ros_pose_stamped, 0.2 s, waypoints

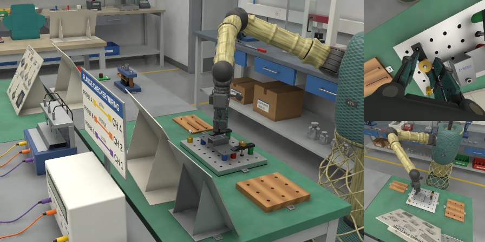R 765 -184 89, 0 1 -100, 71 70 1, 36. Camera 1745 1141 753, -48 -80 -37, -86 51 1
pose: {position: {x: 0.7648, y: -0.1845, z: 0.0887}, orientation: {x: -0.385, y: -0.923, z: -0.006, w: 0.003}}
gripper: {position: 0.0358}

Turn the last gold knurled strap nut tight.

pose: {position: {x: 0.7641, y: -0.1839, z: 0.0877}, orientation: {x: -0.172, y: -0.985, z: -0.004, w: 0.003}}
